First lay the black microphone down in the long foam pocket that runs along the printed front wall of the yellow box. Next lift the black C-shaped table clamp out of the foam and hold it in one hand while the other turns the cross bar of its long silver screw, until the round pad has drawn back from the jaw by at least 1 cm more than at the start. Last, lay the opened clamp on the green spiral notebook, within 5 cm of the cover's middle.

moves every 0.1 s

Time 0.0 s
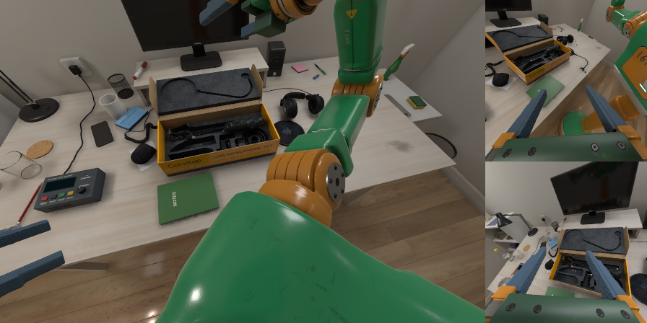C558 R489537352439549562579540546080e550552319 L429571261559554560580471447080e419560186

R501500498 L501500499
R501502499 L501502498
R500507499e500507500 L500508498e500508500
R500514498e499515501 L500515499e500516501
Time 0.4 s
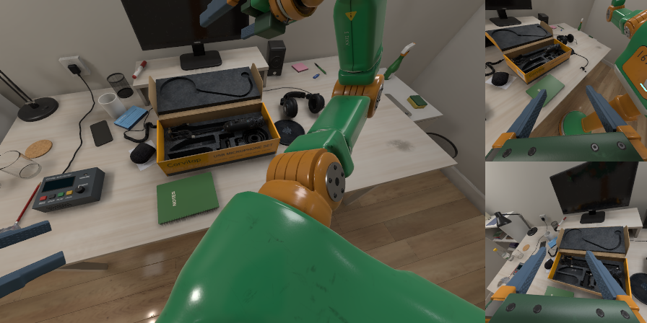C558 R489538352439549562579541546080e551551319 L429572261559554560580471447080e419559186

R500520498e500521500 L501520499e500520501
R501524499e503523498 L500524499e501521499
R501522499e502521499 L500522499e500520500
R501520498e500520500 L501521498e500521500
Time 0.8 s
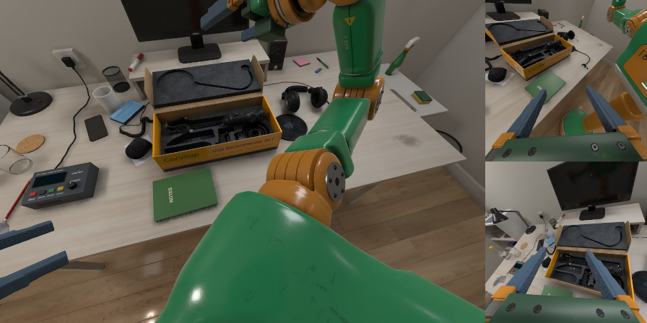C558 R489539352439549562579540546080e551552318 L429573261559554560580471447080e419559186

R500521498e499521500 L501521498e500522500
R500521499e500521500 L500521499e500521501
R501520499e500521500 L500521499e500521501
R501518499e499519501 L501519499e500519500
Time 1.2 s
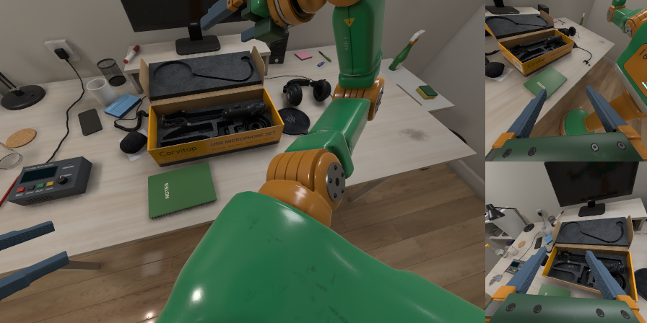C558 R489539352439549562579541546080e551552318 L429573261559554560580471447080e420560186

R501518498e499518501 L501518499e500519500
R500516498e498517502 L501516499e499519501
R500512499e496514503 L501512498e499516502
hold
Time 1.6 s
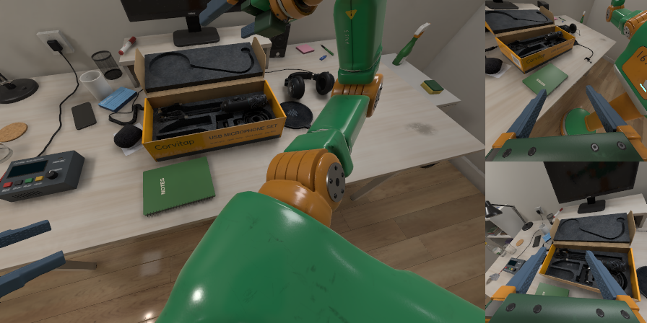C558 R489537352439549562579541546080e550552319 L429571261559554560580471447080e419560186

L500501499
R501500498
hold
hold
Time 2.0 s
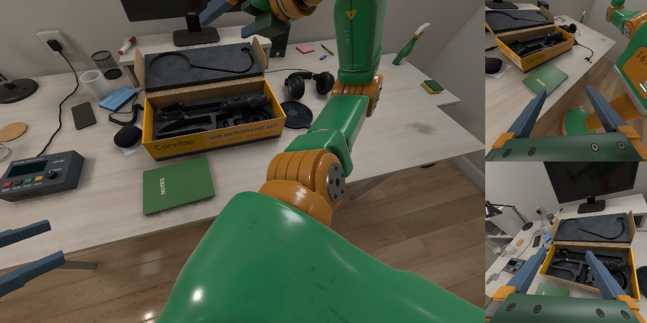C558 R489537352439549562579541546080e550552319 L429572261559554560580471447080e419560186

R494511505496496502497
R485522513490491505500
R477533521485489511495
R471541527481490518495
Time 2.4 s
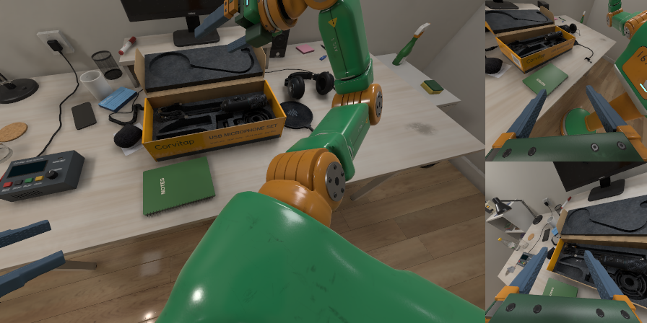C558 R480549359426551544567557547072e553557317 L429572261559554560580471447080e419560186

R469541530479495524500
R469538531478500527497
R470535530477506528500
R471532529476511527497
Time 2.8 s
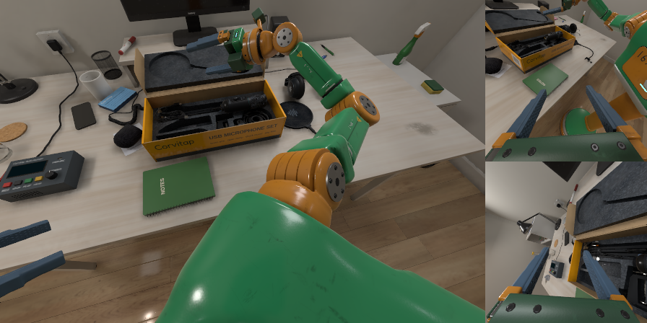C558 R466566373410531530537591519066e552562316 L429572261559554560580471447080e419560186

R473527525477512522500
R478523520479511518497
R482517516481509514500
R485513513483507510500
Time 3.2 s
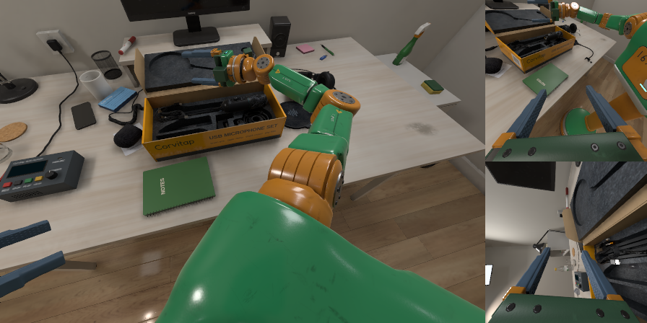C558 R457575382408518536513598485063e546563320 L429572261559554560580471447080e419560186

R487510510485506507500
R487508508486505506500
R487508507485504505500
R485507507483504504500
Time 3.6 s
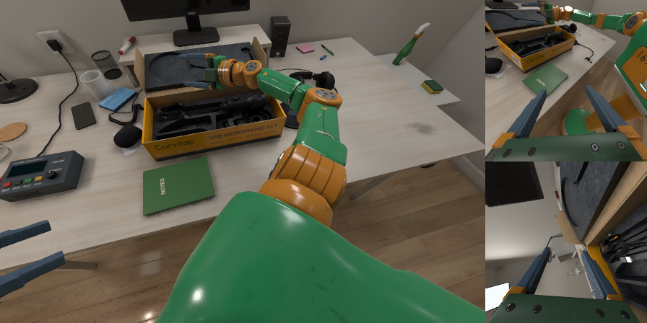C558 R451579386409518538503592462063e539564323 L429572261559554560580471447080e419560186

R485507506481504502500
R486507506480503500500
R489506504479502496500
R493505501478502492500
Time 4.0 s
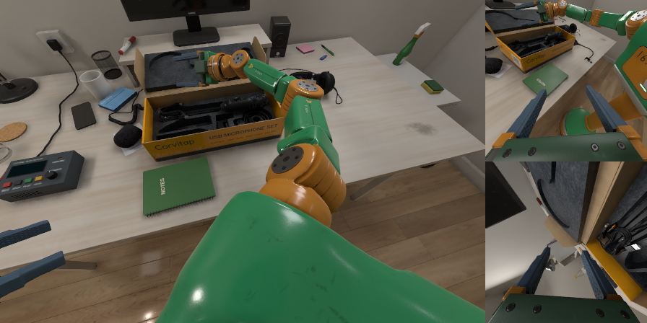C558 R445582389412532534503576435063e530562327 L429572261559554560580471447080e420560186

R501503497478503486500
R511503493479504480500
R524504491482508474500
R535504490485511468500
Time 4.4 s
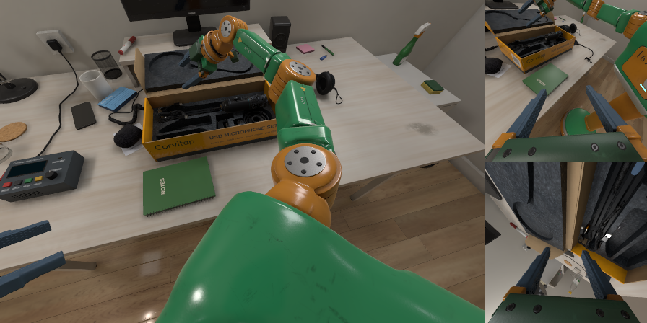C558 R452585387432568527516550415063e523554329 L429572261559554560580471447080e420560186

R542504489490514466500
R546505489495515465500
R548508488500514464500
R548509487504514463500
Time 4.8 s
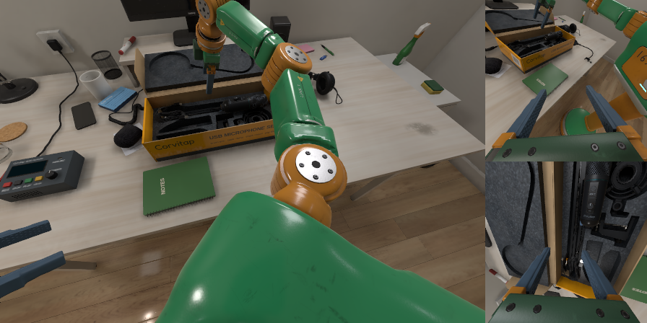C558 R473588382483593533518536408063e519547329 L429572261559554560580471447080e420560186

R548511485507512463500
R546512483507508465500
R537511485506505472500
R526509488504503480500
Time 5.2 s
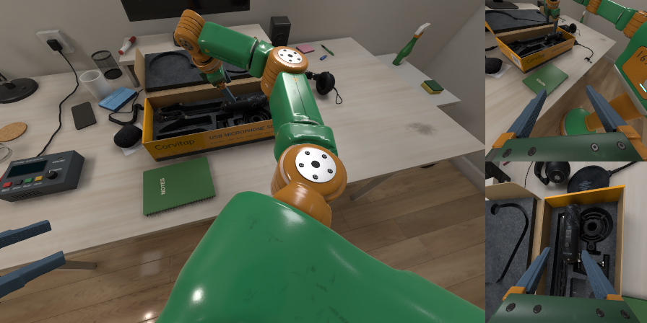C558 R491592377530585543522537410063e518548330 L429572261559554560580471447080e420560186

R514506492501501489500
R505503495499500495500
R502501496
hold
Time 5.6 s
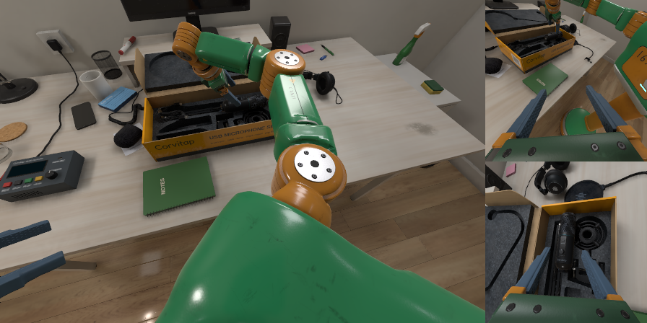C558 R494594376537583542525535410063e518549329 L429572261559554560580471447080e420560186

hold
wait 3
R500500498
R500500497
hold
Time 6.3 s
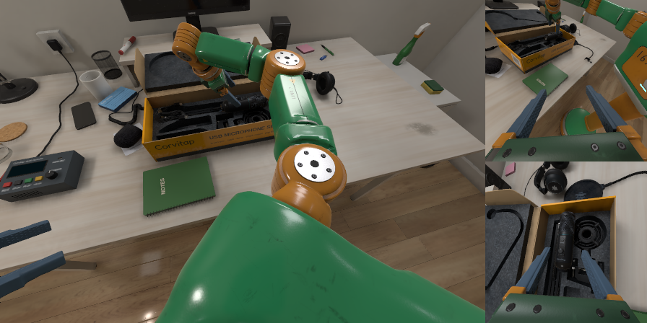C558 R493594375537583542525535410063e518549329 L429572261559554560580471447080e420560186

hold
R501499499
R502500499
R504505502
R506510505
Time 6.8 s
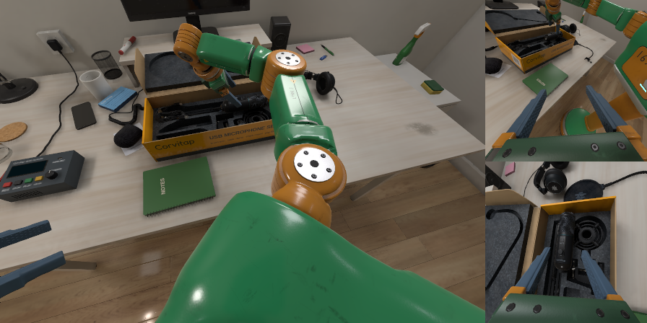C558 R494595376537583542525535410063e518550330 L429572261559554560580471447080e420560186

R509516508
R512520511499501499500
R512521511
R509519509
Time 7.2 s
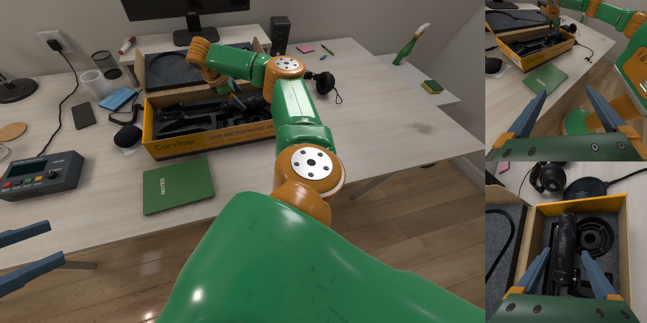C558 R498603381539583541524533409063e519552329 L429572261559554560580471447080e420560186

R508515506
R506511504
R504508503
R502504501
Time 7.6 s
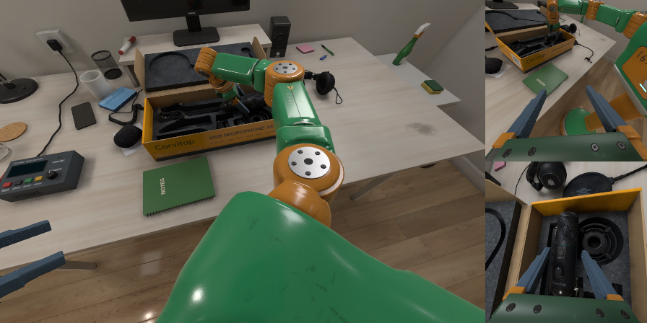C558 R501609384538583541524534409063e519554329 L429572261559554560580471447080e420560186

R502501500
R501500499
hold
R500499498500500500460
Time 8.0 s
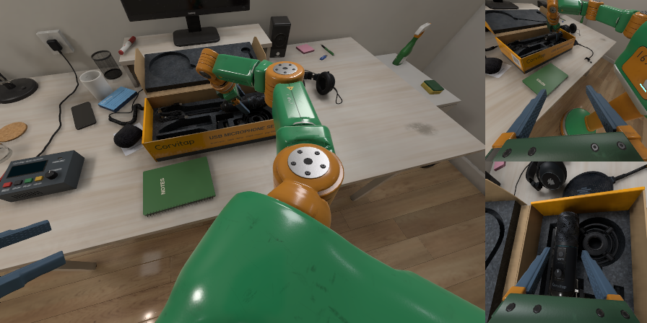C558 R501610384538583541524534409063e519554329 L429572261559554560580471447080e420560186

R500499499500500500460
R500499499500500501460
R501500498500500501490
R501500498501500500490
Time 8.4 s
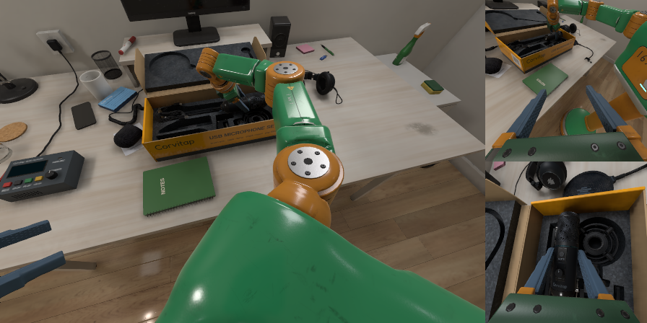C558 R501610384538583541524534409047e520554329 L429572261559554560580471447080e420560186

R501500499500500500490
hold
hold
hold
hold
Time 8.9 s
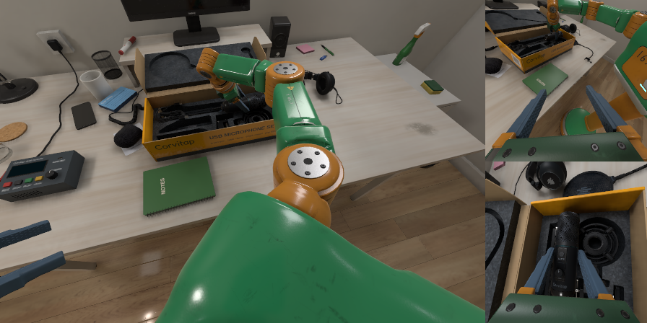C558 R501610384538583541524534409047e520554329 L429572261559554560580471447080e420560186

hold
hold
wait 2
R501494499
R500487499501498500500
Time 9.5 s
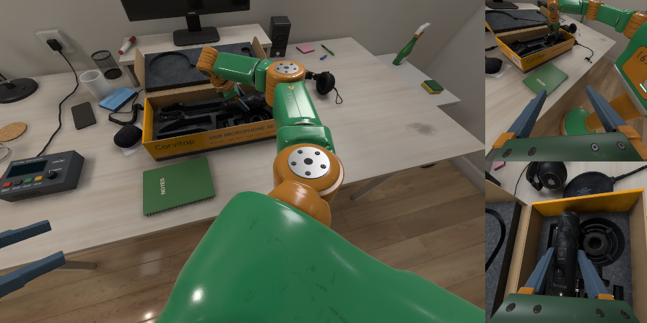C558 R501608384538583541525534409047e520554329 L429572261559554560580471447080e420560186

R495476496501488499500
R488469493500477499500
R484474490499470498500
R481484489498466497500
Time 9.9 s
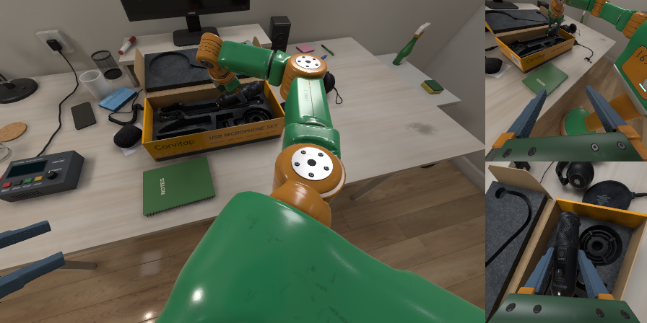C558 R496598381522583552557532424047e527551329 L429572261559554560580471447080e420560186

R479490489498464497500
R479492488498464497500
R479492487498464497500
R479492487499464497500
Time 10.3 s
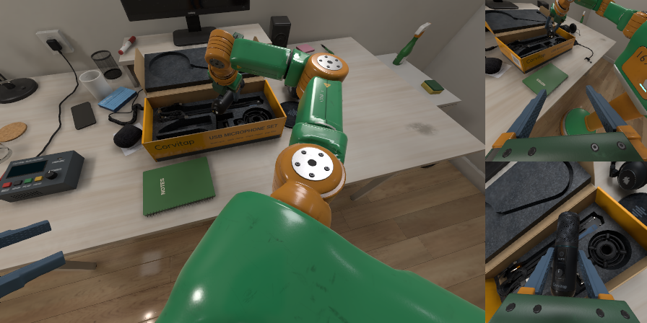C558 R486595376496584554590527465047e536550327 L429572261559554560580471447080e420560186

R479493486499464497500
R478494485499463497500
R478495485500464498500
R477496484501464498500
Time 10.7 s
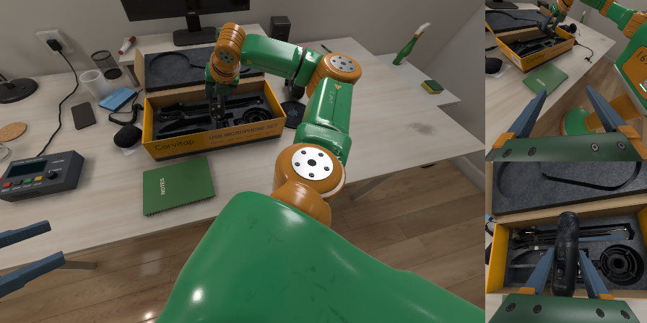C558 R476593370471585544596522519047e540549325 L429572261559554560580471447080e420560186

R476496483501464498500
R477497483501464498500
R476499482502463498500
R476500482503464499500
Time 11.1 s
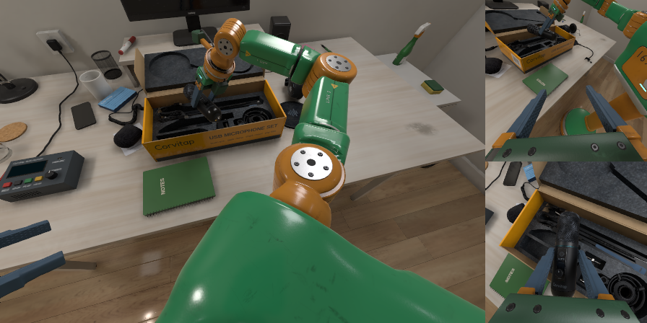C558 R466593363455586525571518567047e538549326 L429572261559554560580471447080e420560186

R476500482504464499500
R476501481504463499500
R477502481503464500500e476499506 Le500500500
R477503482503464500500
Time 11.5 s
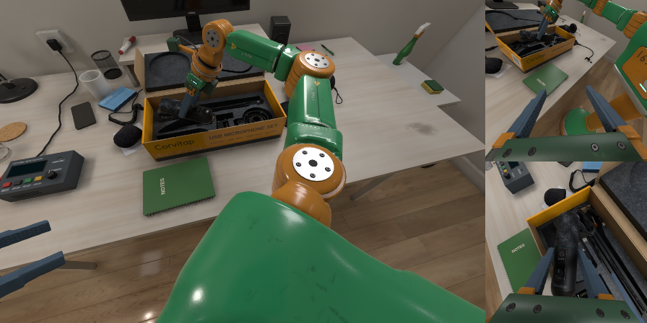C558 R455594356448586500524514596047e530549328 L429572261559554560580471447080e420560186

R479504483504465500500
R481508483503467501500
R487510488502476501500
R493509492501484501500
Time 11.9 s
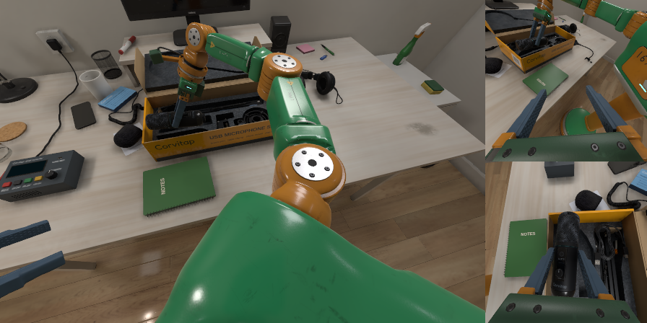C558 R447599350452586481482511598047e517551329 L429572261559554560580471447080e420560186

R497505495501492501500
R500502497501497501500
hold
hold
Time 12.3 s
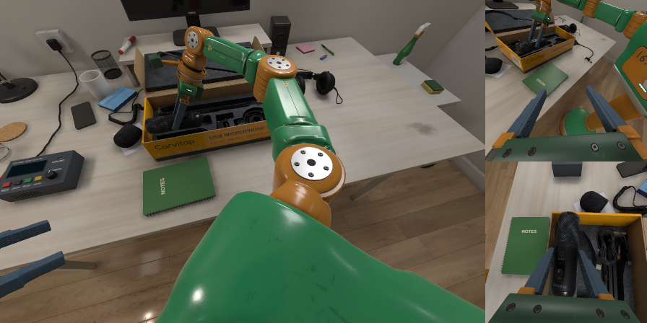C558 R447600350453586479476510597047e514552329 L429571261559554560580471447080e420560186

hold
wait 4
R501497498
hold
hold
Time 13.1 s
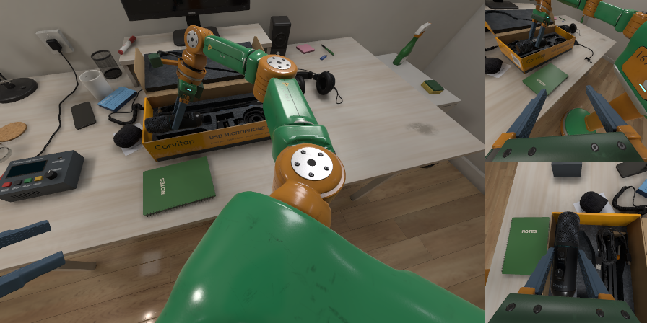C558 R447599350453586479476510597047e515551329 L429571261559554560580471447080e420560186

R500499498
hold
R501499498
R502503497
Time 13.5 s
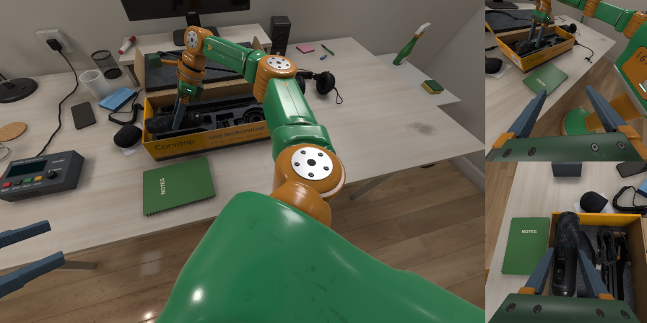C558 R447600349453586479477510597047e514552329 L429571261559554560580471447080e420560186

R502508497500500499500
R503513496501499498500
R503517496502499497500
R502515497501500497500
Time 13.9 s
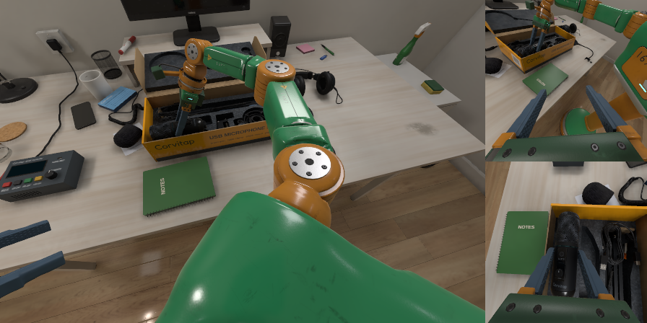C558 R447607349456588480476510597047e515553329 L429571261559554560580471447080e420560186

R502512497
R501510498501500499500
R501508498501500499500
R501507498500500499500
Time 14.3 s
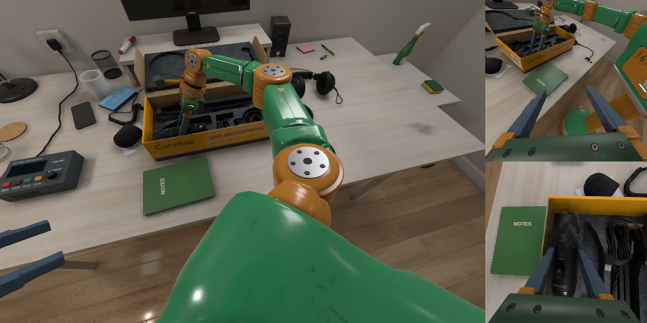C558 R447612348458589481476510597047e514555329 L429571261559554560580471447080e420560186

R500506498500500498500
R500504498501500498500
R500502498501500499510
R499502499500500500504
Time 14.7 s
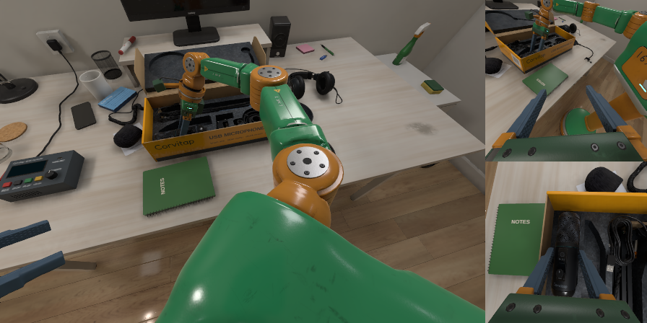C558 R447614349460590482477509597056e512556329 L429571261559554560580471447080e419560186

R499501500500500500500
hold
hold
hold
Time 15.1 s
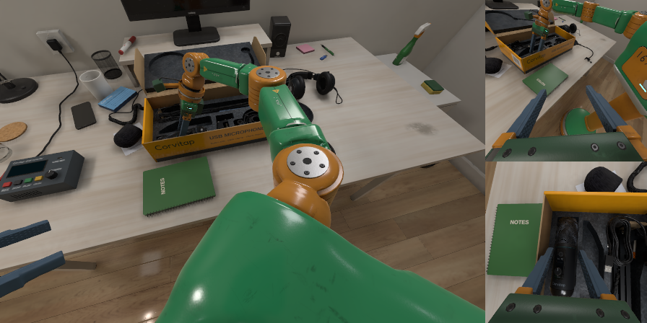C558 R447614349460590481477510597052e511556329 L429572261559554560580471447080e420560186

hold
hold
hold
hold
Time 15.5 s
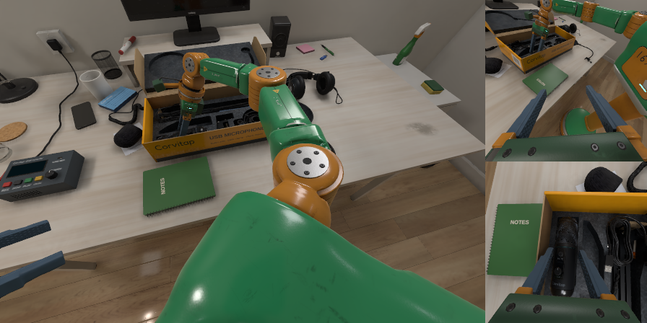C558 R447614349460590481476510597052e511556329 L429571261559554560580471447080e420560186

R503495500
R506489501
R510483504501500499500
R514479507502500497497
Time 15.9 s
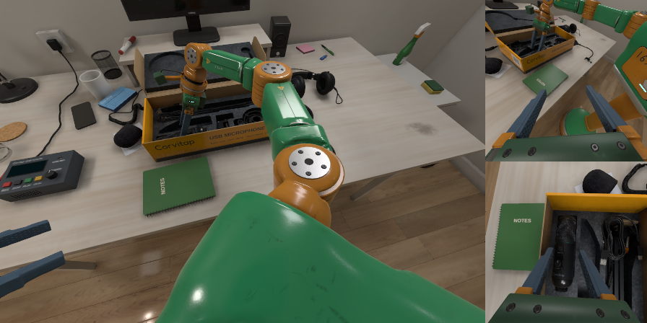C558 R450608351461590482477509597051e513554329 L429571261559554560580471447080e420560186

R521481512504499492500
R528486516506499487495
R533492519507499485500
R537499521507499485492
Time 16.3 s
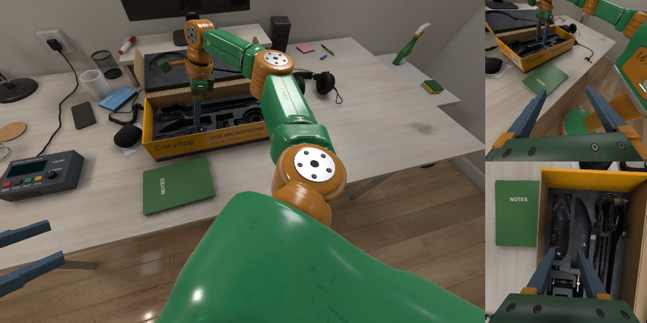C558 R463603359478597490477505597036e513549329 L429571261559554560580471447080e420560186

R540506522507499486500
R541511522507498486493
R538514520507499488500
R531515516505499490500
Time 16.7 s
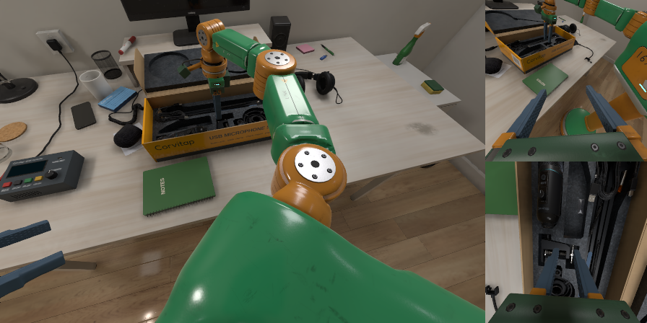C558 R479608368496600499476500597029e514549329 L429571261559554560580471447080e420560186

R518515509503499494500
R506512502
R502507499501500499500
R500503499
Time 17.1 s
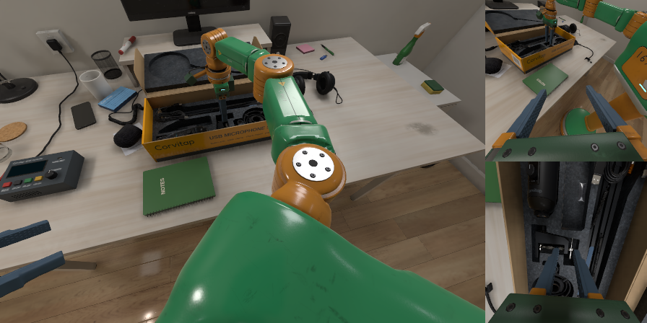C558 R482613370500600501475499597029e513551329 L429571261559554560580471447080e420560186

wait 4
R501499498
hold
hold
R501502498500500500490
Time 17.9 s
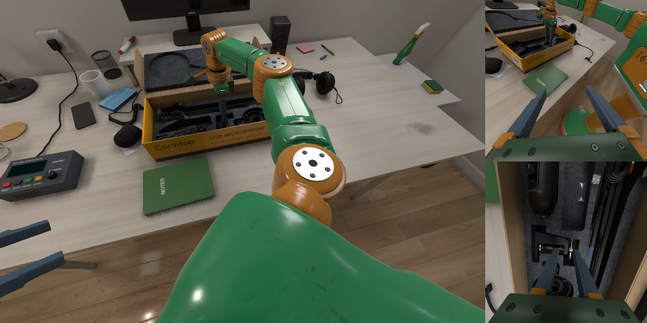C558 R482613370500600501475499597029e513551329 L429571261559554560580471447080e420560186

R501504498501500500488
R501505498
R501505498
R501506499
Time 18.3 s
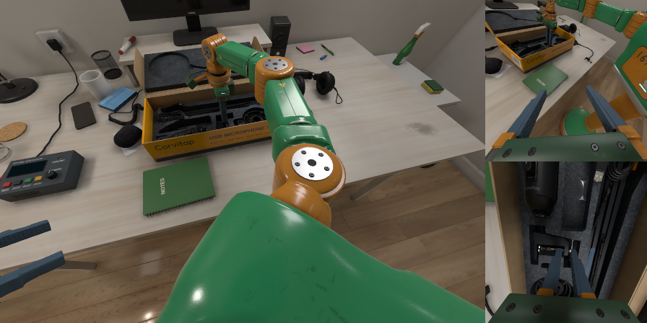C558 R482615370500600501475499597017e514552329 L429571261559554560580471447080e420560186

R501506499
R501506499
R502505499500500500500
R502504498
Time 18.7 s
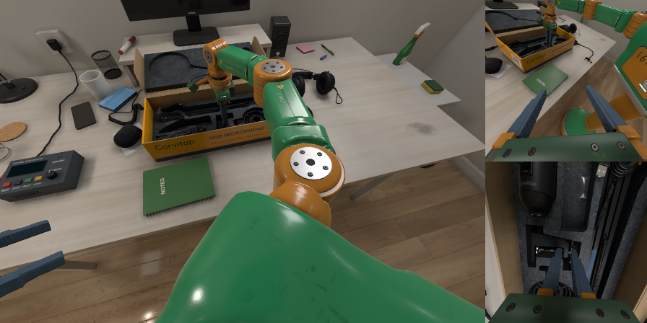C558 R483618370500600501475499597017e514553329 L429571261559554560580471447080e420560186

R501504498
R500503498
R500501498
R500501498
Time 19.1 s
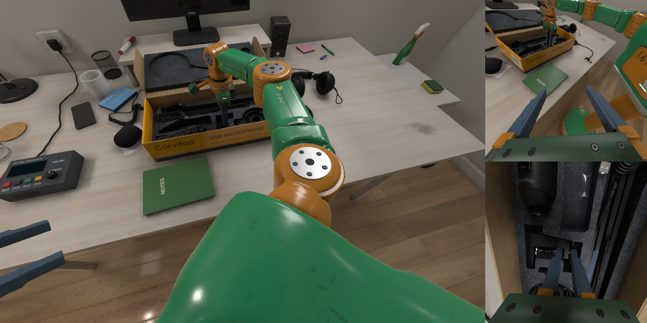C558 R483620370500600501475499597017e513554329 L429571261559554560580471447080e419560186

hold
R500501499500500500483
hold
hold
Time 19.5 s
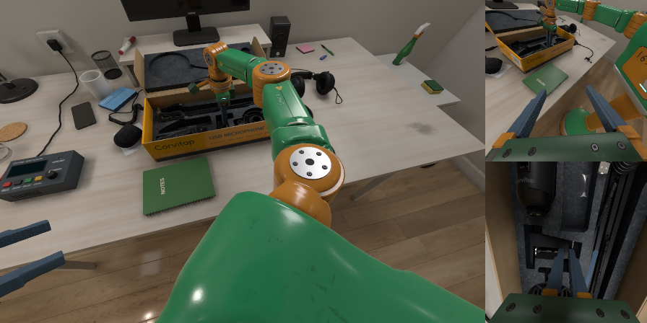C558 R483620371500600502475499597009e513554329 L429572261559554560580471447080e419560186

hold
hold
R499500497
R498499497
hold
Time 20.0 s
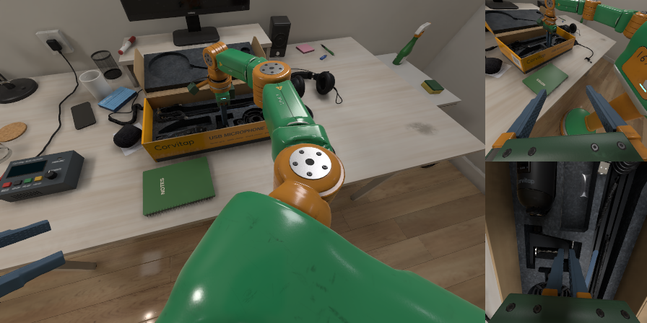C558 R482620370501600501475499597009e513554329 L429571261559554560580471447080e419560186

R498498496500499500500
R498497496500498500500
R498496496
R499495496
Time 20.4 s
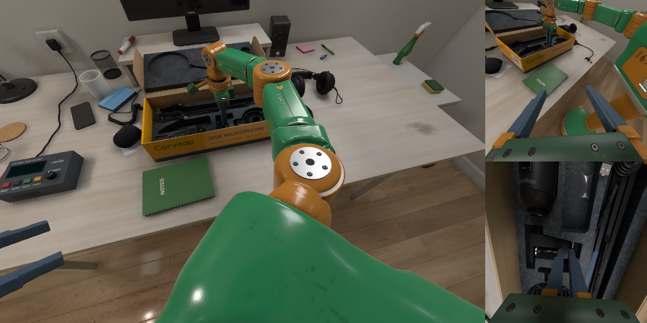C558 R482619370501600501473499596009e513554328 L429571260559554560580471447080e419560185

R499494496
R500494497
hold
hold
